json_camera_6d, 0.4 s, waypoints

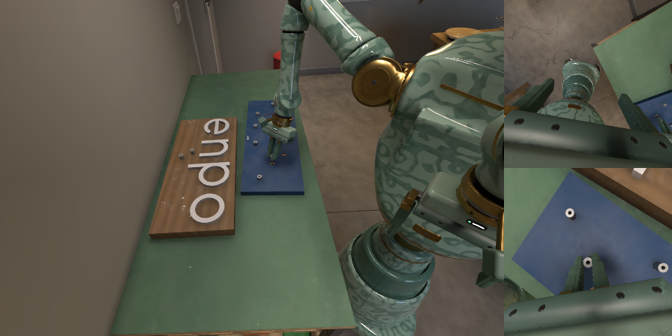R 76 -48 911, -19 85 48, -73 -45 51, 14. L 272 122 364, 6 68 73, -75 -45 49, 110. Base. Camera 698, -6 -68 -73
{"right": {"position": [0.076, -0.048, 0.911], "rotation": [-0.653, 0.254, -0.713, -0.732, -0.453, 0.509], "gripper": 0.014}, "left": {"position": [0.272, 0.122, 0.364], "rotation": [-0.659, 0.574, -0.486, -0.749, -0.450, 0.486], "gripper": 0.110}, "base": [0.000, 0.000, 0.000]}

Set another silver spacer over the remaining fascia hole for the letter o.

{"right": {"position": [0.074, -0.039, 0.920], "rotation": [-0.678, 0.237, -0.696, -0.724, -0.379, 0.577], "gripper": 0.000}, "left": {"position": [0.272, 0.122, 0.364], "rotation": [-0.659, 0.574, -0.486, -0.749, -0.450, 0.486], "gripper": 0.110}, "base": [0.000, 0.000, 0.000]}
